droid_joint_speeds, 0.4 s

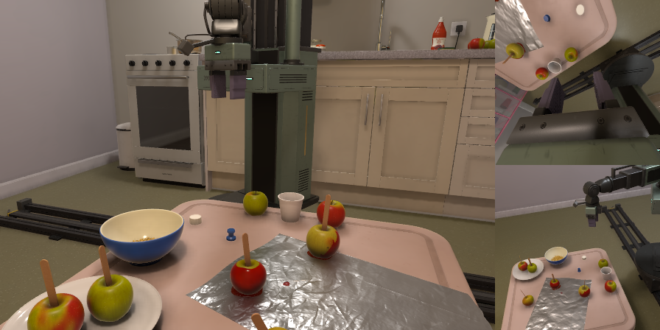R joints -42 72 72 0 -90 42, 450 367 296, -1 0 -100, 0 -100 0, 51. Torso joints 459. Base. Camera 996 957 337, -70 -67 -25, -70 72 0

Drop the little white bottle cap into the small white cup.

[0.26, 0.049, 0.049, 0.00, 0.00, -0.26, 0.47, 0.000, 0.000, 0.000, 0.000]
